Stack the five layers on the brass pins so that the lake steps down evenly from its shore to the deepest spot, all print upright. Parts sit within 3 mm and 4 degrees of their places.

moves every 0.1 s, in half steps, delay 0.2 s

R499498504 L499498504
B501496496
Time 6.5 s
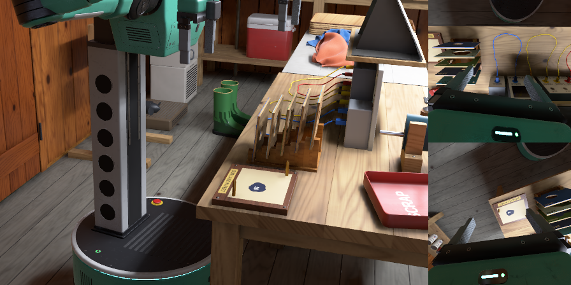C521 R493574564500600501541499591110e406547574 L554573664500600500542500591110e585539750

B504485487
B508471475
B512458463
B513450456
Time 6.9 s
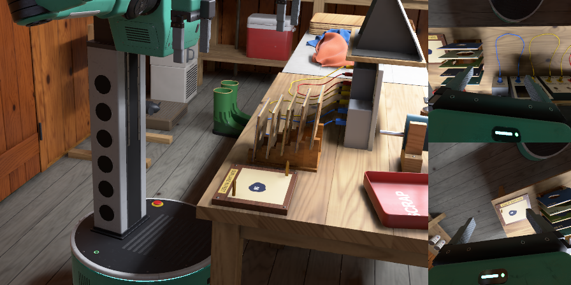C521 R483573554499600500546500589110e398547569 L549572650499600499547501588110e584539737

B514447454
B513449454
B512454458
B509464467
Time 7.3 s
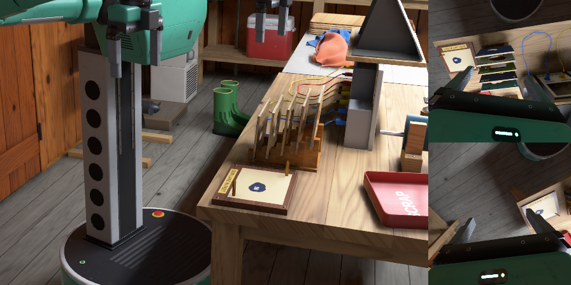C521 R456574528500600501557499582110e371547555 L533573616500600500557500582110e579539695

B506477479
B503490491
R504492509
hold
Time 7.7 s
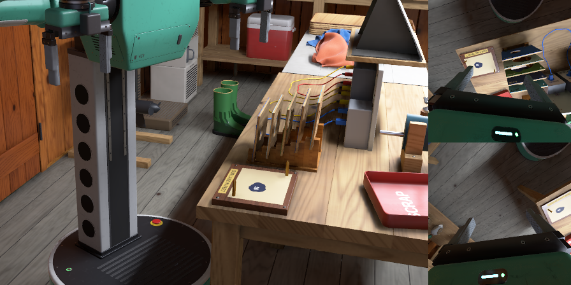C521 R440574518500600501563499578110e357547549 L523573599500600500563500578110e575539676

hold
hold
hold
hold
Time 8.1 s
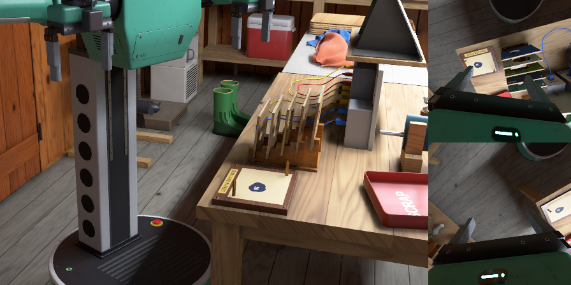C521 R440574518500600501563499578110e357547550 L523573599500600500563500578110e574539675

hold
R508500508500496500491 L505500505500496500460e499492502
R516508511500490500500 L509504507500490500460e504486509
R531520515500480500500e517482490 L518508509500480500460e506480516
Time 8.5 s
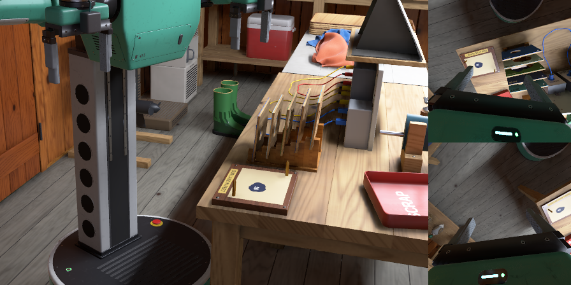C521 R441574519500600501561499580101e358547549 L524573600500600500561500579096e575538676

R548526522500472500500e525480486 L526510511500472500460e509488519
R557532526500468500500e534478483 L529514514502468501460e513500520
R560532529498464499500e536476481 L533516515502464501471
R562534530498462499500e543478479 L533516515500462500500
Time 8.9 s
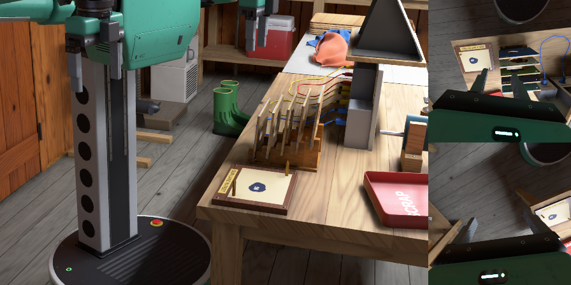C521 R452581523499600501542499591101e363543547 L530576602499600501542499591021e577536680

R563534528501464498500 L533514515500464500500
R562536530501464498500 L533516515502464501500
R560534529501464498500 L532516513502464501500
R561534527500464500500e556486478 L531516515500464500500
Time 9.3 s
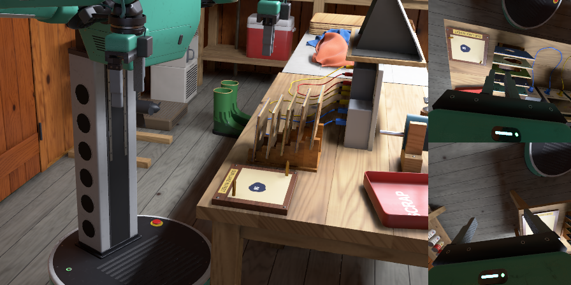C521 R464588528499600501518500598101e373537542 L536579604499600502518498598020e580538686

R561534527500464500500e560494477 L533516515500464500500
R560534529501464498500e561488482 L533516515502464501500
R561534527499464498500e563486484 L533516515502464501500
R561534527498464499500 L531514515500464500500
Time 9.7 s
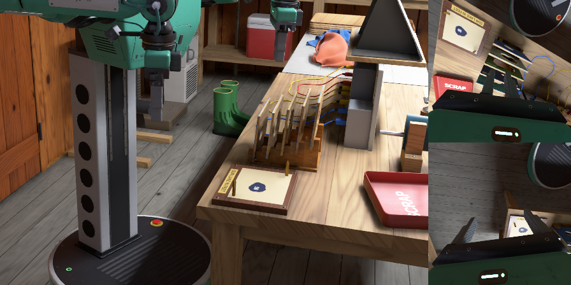C521 R480598534499600501486499599101e386534538 L545584607498600503486497599020e583539691

R561534527500464500500 L532514513500462500500
R563534528501462498500 L534516514502462501500
R563534528501462498500 L533516515502464499500
R561534527498464499500 L533516515501464498500
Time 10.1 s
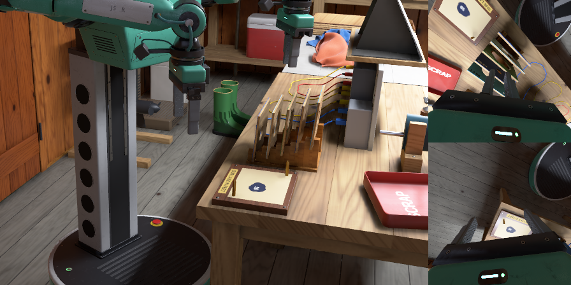C521 R492605539499600501462499592101e401533535 L551587609497600503462496592020e585541696

R560536529498464499500e576500496 L531516515500464500500
R562534530501464498500e577502499 L533516515502464501500
R562534530501464498500e575510500 L532516513502464501500
R561534527499464498500e578516503 L526516511500464500500
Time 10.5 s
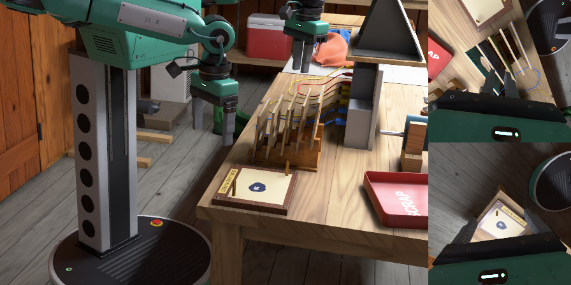C521 R508614546500600500435499576101e417533534 L560592612496600503435495576020e587543700

R561536527498464499500e573516506 L520514510500464500500
R561534527500464500500e574518508 L512514508500464500500
R561534527500464500500e574524510 L505516505502462501500
R561534527499464498500e573522514 L501516502502462501500
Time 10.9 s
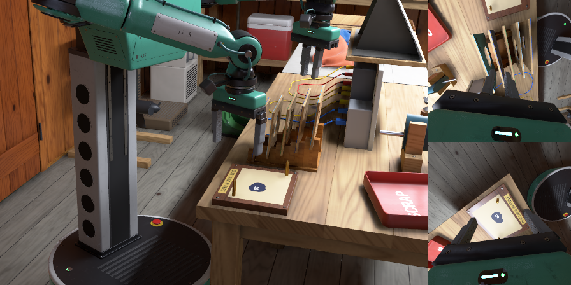C521 R520622551499600500418499557101e433537535 L563595613495600502418494557020e588545703

R559536527499464498500 L499516502500466500500
R554530523500468500500 L497512503501470498500
R544524521500474500500 L497510503501474498500
R527514514501484498500 L498506501500482500500
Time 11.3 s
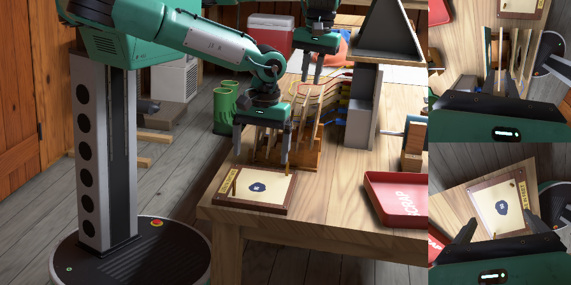C521 R535631557499600500405499531101e448542539 L564599614494600502405494531020e588546704

R512506508499492498500 L499502502500490500500
R503500503
L498498501
R499498502500500500500
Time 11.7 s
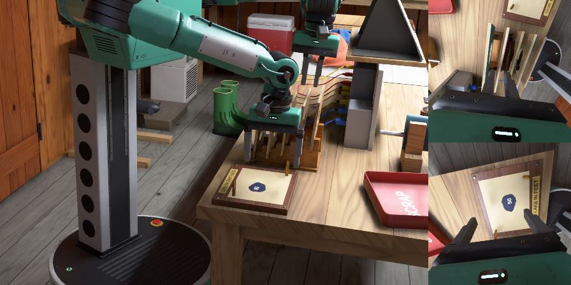C521 R538632558500600500403500525101e452544540 L564600614494600502403494524020e588546704

hold
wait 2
R496496501
L498496501
hold
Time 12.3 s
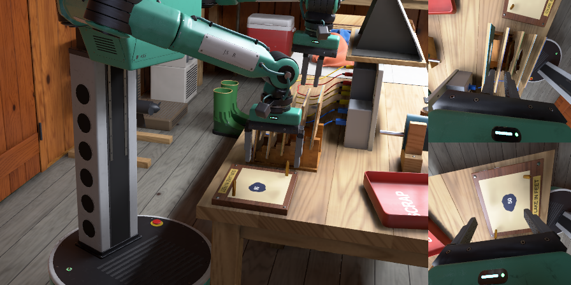C521 R538632558500600500403500525101e452544540 L564600614494600502403494525020e588546704

hold
hold
L498504501
L496512501
L496522499499500502500
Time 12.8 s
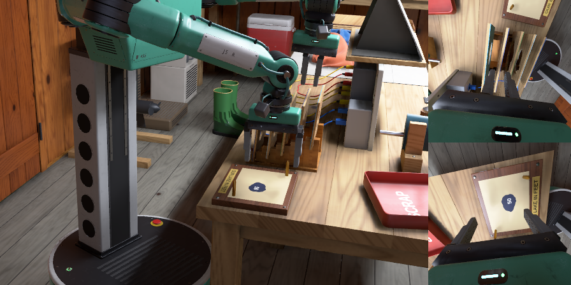C521 R538632558500600500403500525101e452544540 L563600614494600502403494525020e588546704

L497530497
L496538499
L495540503
L495534503
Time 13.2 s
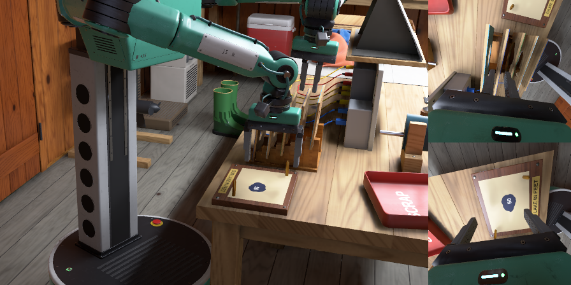C521 R537632558500600500403500525101e452544540 L563606613493600502403493525020e588550703

L497524503e499510496
L499512502e499504496
Re506502502 Le499500496
hold
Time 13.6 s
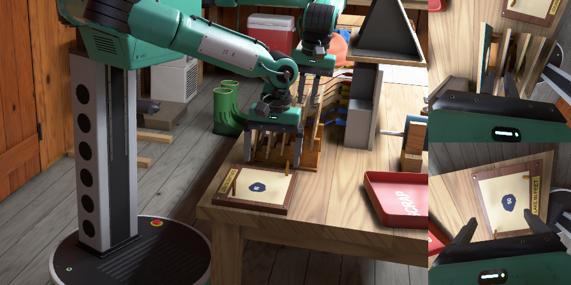C521 R538632558500600500403500525101e452543540 L562613613493600502403493525020e588552703

hold
L498496501500500500480
hold
hold
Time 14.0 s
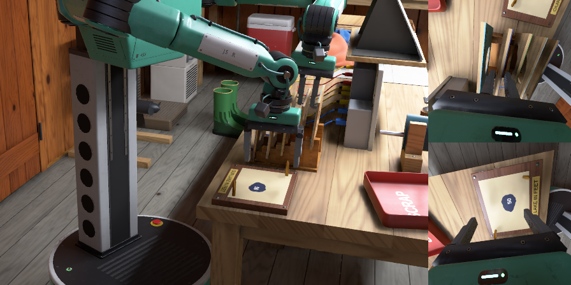C521 R538632558500600500403500525101e452543540 L562613613493600502403493525020e588552703

hold
hold
hold
R499490502502504501500 L499484502
R499482502506508502500 L501464502
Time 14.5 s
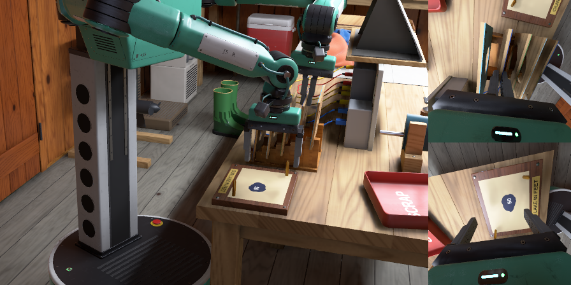C521 R538632558500600500403500525101e452543540 L562613613493600502403493525005e588552703

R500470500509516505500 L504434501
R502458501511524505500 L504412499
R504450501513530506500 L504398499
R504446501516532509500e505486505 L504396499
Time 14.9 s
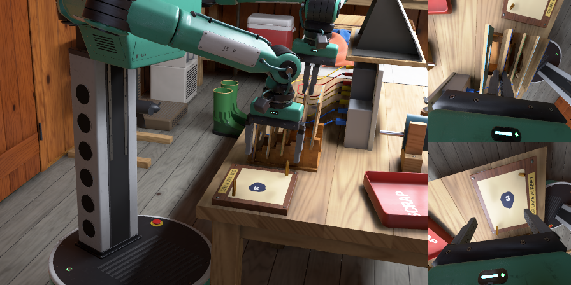C521 R538625558498600508408495539101e451542540 L564597613493600502403493525005e588546703

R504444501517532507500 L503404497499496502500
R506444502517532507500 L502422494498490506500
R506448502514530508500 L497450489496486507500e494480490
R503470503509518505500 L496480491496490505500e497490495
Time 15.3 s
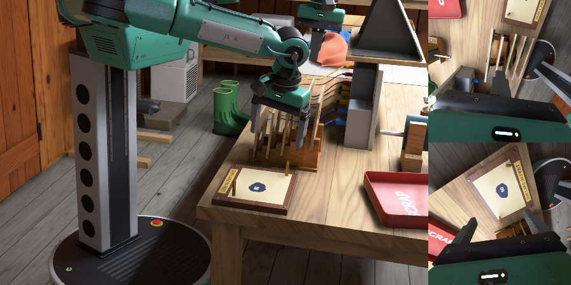C521 R539613558495598521421483559101e451539540 L564578611491600500402491520000e587537703

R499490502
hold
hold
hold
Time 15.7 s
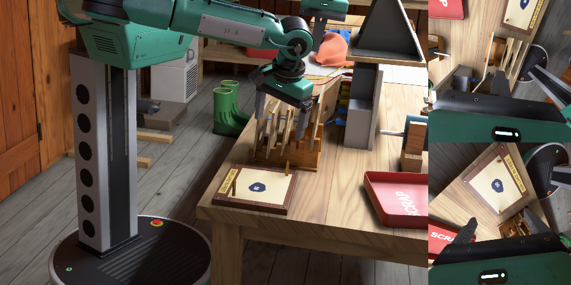C521 R540611558495597524424481563101e451538540 L564577610489599499402489517000e586536702

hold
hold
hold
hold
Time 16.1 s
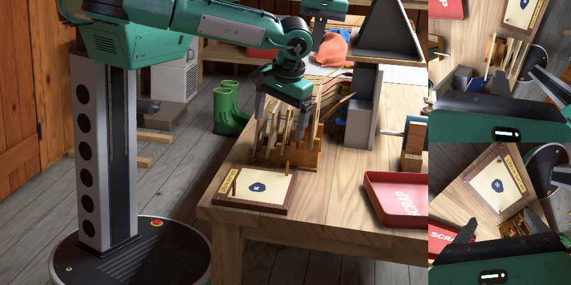C521 R540611558495597524424481563101e451538540 L564577610489599499402489517000e586536703

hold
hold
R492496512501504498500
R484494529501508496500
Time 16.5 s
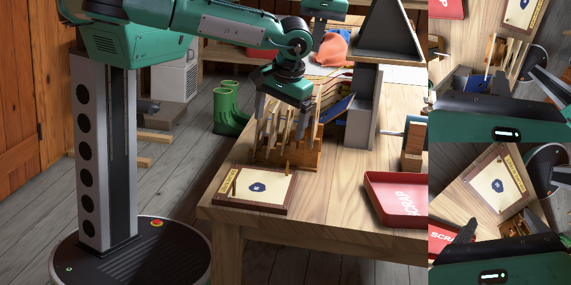C521 R540611558496597524425481563101e451538540 L564577610489599499402489517000e586536703

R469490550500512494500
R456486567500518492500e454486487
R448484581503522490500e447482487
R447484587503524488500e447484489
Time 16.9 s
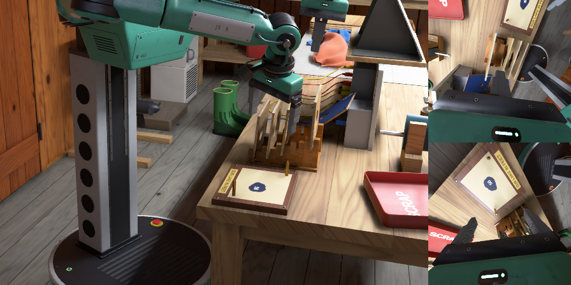C521 R534609568502597524430484570101e443536538 L564577610489599499402489517000e586536703

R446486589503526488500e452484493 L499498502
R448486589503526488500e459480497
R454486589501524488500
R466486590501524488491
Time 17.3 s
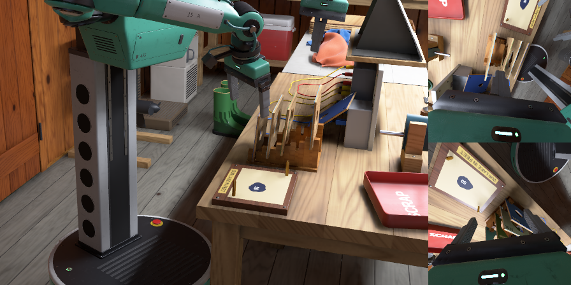C521 R522606587516596524444489582101e431531536 L564577610489599499402489517000e586536702

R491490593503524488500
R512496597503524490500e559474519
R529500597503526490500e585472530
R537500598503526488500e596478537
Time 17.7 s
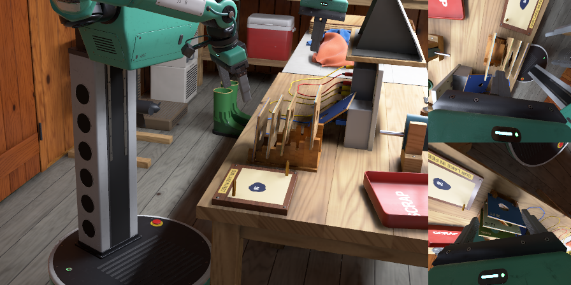C521 R520604610530593520461493592092e436526539 L564577610489599499402489517000e586536702

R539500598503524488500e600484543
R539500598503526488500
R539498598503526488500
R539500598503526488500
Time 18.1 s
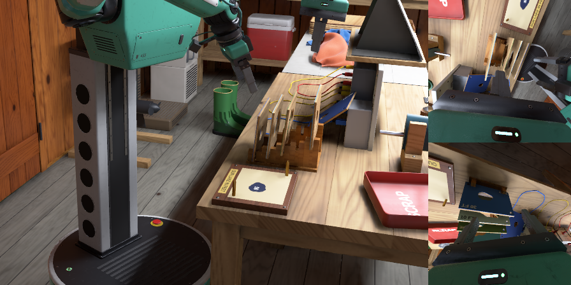C521 R530605631542590514480494598092e458521549 L564577610489599499402489517000e586536702

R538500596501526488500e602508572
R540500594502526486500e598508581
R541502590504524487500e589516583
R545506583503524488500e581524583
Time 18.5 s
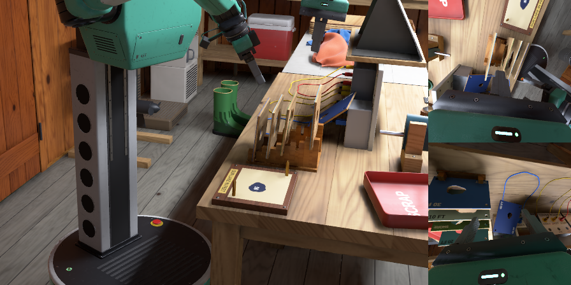C521 R538605650551586507496494600092e482522566 L564577610489599499402489517000e586536702

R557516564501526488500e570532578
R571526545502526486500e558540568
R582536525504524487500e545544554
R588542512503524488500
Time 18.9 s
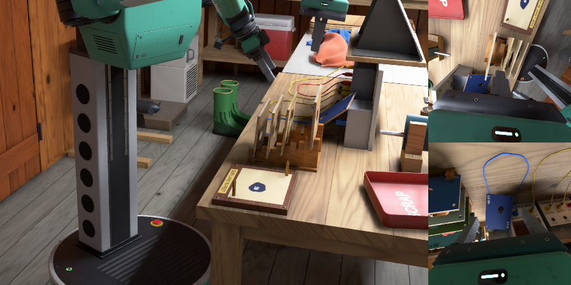C521 R553610666560580496517492598092e498529584 L564577611489599499402489517000e586536702

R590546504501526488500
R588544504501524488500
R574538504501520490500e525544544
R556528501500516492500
